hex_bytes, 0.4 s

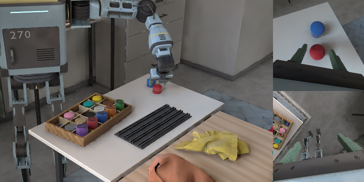R -604 654 1549, 0 100 0, -97 0 -25, 110. L 148 969 1970, -11 82 56, 98 0 20, 67. Base. Camera 1025, 2 46 89, 100 -3 0

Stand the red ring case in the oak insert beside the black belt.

8008008008008008000007B27FA8637F47FF818651800800800
